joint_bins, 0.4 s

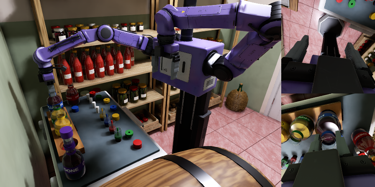R joints 117 21 3 45 12 -84 21, 641 -428 1043, 0 0 -100, -17 -98 0, 37. L joints 155 39 65 122 -7 -103 101, 322 102 1238, 0 0 -100, 0 -100 0, 94. Torso joints 823. Base. Camera 869 583 1522, -58 -67 -47, -75 66 0

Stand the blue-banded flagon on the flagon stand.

122 128 128 130 126 138 124 53 128 128 128 128 128 128 128 255 128 128 128 128
